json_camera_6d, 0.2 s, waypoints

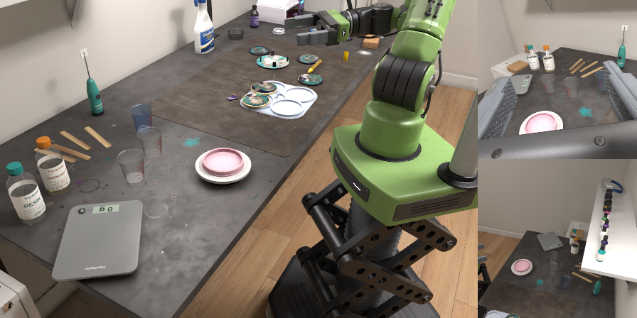R 140 -318 1034, -98 17 -11, -19 -61 77, 94. Camera 691, -1 -81 -59
{"arm": {"position": [0.140, -0.318, 1.034], "rotation": [-0.067, -0.771, -0.633, -0.193, -0.612, 0.767], "gripper": 0.094}}

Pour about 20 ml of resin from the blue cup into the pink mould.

{"arm": {"position": [0.140, -0.318, 1.034], "rotation": [-0.067, -0.771, -0.633, -0.193, -0.612, 0.767], "gripper": 0.094}}
